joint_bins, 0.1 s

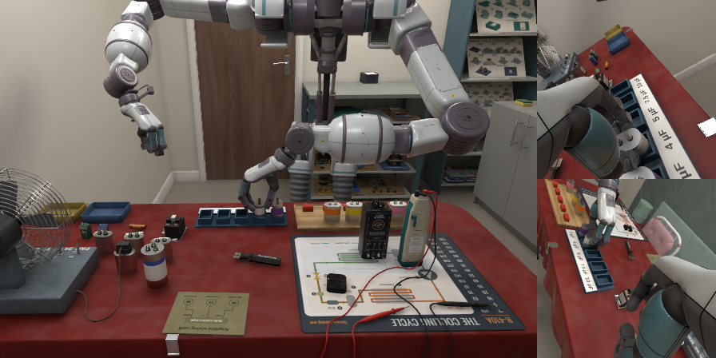R joints 59 103 -84 115 128 -34 -74, 374 -527 195, 1 -1 -100, 57 82 0, 10, tips 24 37 133, 26 80 136, 8 54 93. L joints 57 26 -88 113 41 -52 14, 405 -169 63, -3 -2 -100, -27 96 -2, 25, tips 22 -35 153, 33 -80 154, 9 -80 154. Torso joints 554. Base. Camera 1438 65 600, -90 -18 -39, -19 98 -1

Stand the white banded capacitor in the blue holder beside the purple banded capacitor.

128 128 128 128 128 128 128 21 128 128 128 128 128 128 128 128 128 128 129 128 128 129 128 128 22 128 128 128 128 128 128 128 128 128 128 128 128 128
